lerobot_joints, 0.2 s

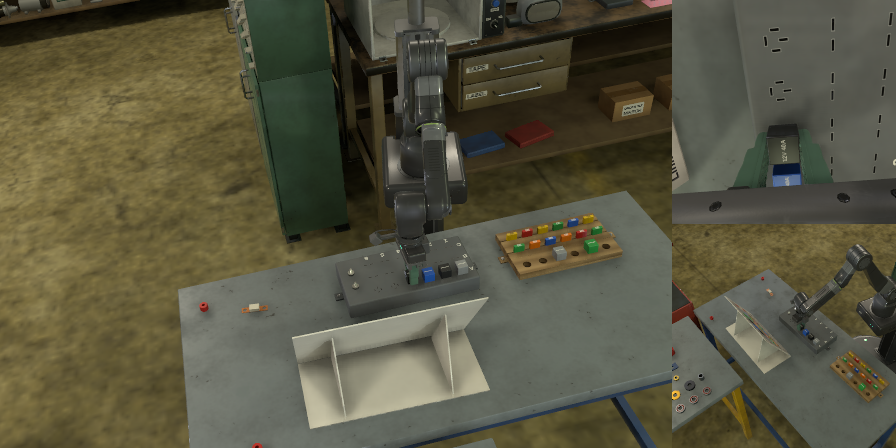R joints 0 46 76 0 57 76, 615 -66 74, 0 0 -100, -97 -24 0, 27. Torso joints 501. Base. Camera 1976 -102 1406, -76 -8 -64, -2 100 -9
{"j1.pos": 0.1, "j2.pos": 46.3, "j3.pos": 76.4, "j4.pos": 0.1, "j5.pos": 57.0, "j6.pos": 75.8, "grip.pos": 24, "t1.pos": 501.1, "forward.pos": 0.0, "left.pos": 0.0, "turn_left.pos": 0.0}

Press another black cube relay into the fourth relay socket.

{"j1.pos": 0.0, "j2.pos": 46.9, "j3.pos": 76.4, "j4.pos": 0.1, "j5.pos": 56.3, "j6.pos": 75.8, "grip.pos": 0, "t1.pos": 500.9, "forward.pos": -0.2, "left.pos": -0.1, "turn_left.pos": 0.0}
